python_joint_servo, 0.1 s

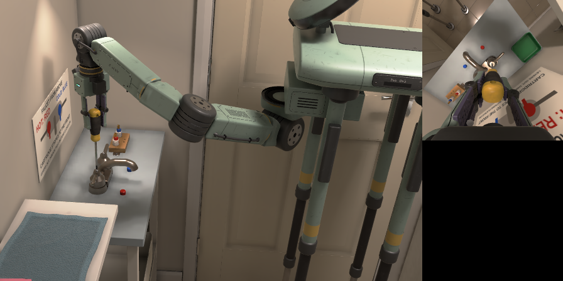R joints -52 109 74 80 73 109 7, 760 87 241, 0 0 -100, 65 76 0, 31. Torso joints 617. Camera 331 1394 954, 6 -87 -49, -99 -10 6
arm.servo_j([-0.910, 1.909, 1.290, 1.397, 1.269, 1.894, 0.118])
arm.gripper.move(0.031)
torso.move(0.617)

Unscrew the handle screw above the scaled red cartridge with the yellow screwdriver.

arm.servo_j([-0.899, 1.890, 1.271, 1.390, 1.293, 1.914, 0.612])
arm.gripper.move(0.021)
